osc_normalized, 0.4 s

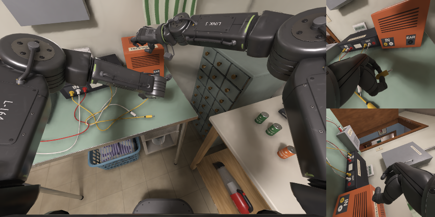R 663 90 280, 52 35 -78, 6 89 45, 13, tips 14 21 90, 14 58 91, 5 37 62, -8 34 55, -18 33 50. L 586 56 82, 31 -22 -93, -59 -81 0, 2, tips 15 -28 90, 16 -47 91, 6 -37 53, -8 -35 47, -18 -36 42. Base. Head 0 50. Camera 129 0 528, 64 0 -77, 0 -100 0

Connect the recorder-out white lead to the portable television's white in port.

[0.000, 0.000, 0.000, 0.000, 0.000, 0.000, 0.65, 0.000, 0.000, 0.000, 0.000, 0.000, 0.000, 0.000, 0.000, 0.000, 0.000, 0.000, 0.000, 0.000, 0.000, 0.000, 0.017, -0.015, -0.074, 0.000, 0.000, -0.049, 1.00, 0.000, 0.000, 0.000, 0.000, 0.000, 0.000, 0.000, 0.000, 0.000, 0.000, 0.000, 0.000, 0.000, 0.000, 0.000, 0.000, 0.000, 0.000, 0.000, 0.000]
